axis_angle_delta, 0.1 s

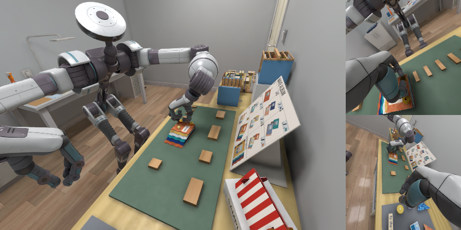R 697 -531 224, -1 -1 -100, 34 94 -1, 4, tips 22 46 153, 29 71 155, 6 70 154. L 657 -6 45, 5 0 -100, 96 29 5, 5, tips 23 -40 133, 27 -75 135, 9 -56 79. Camera 1048 -542 506, -54 65 -53, 80 60 -7

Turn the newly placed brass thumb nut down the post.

right position: 0.0 0.0 0.0; rotation: 0.98 -0.21 0.01 0.1; gripper: 0.4; thumb: 0.0 0.0 0.0; index: 0.0 0.0 0.0; middle: 0.0 -0.1 0.0
left position: -0.2 0.0 -0.1; rotation: 0.03 -0.01 -1.00 29.0; gripper: 0.0; thumb: 0.3 -2.0 -1.1; index: 0.4 2.0 -1.2; middle: 0.0 0.0 0.0
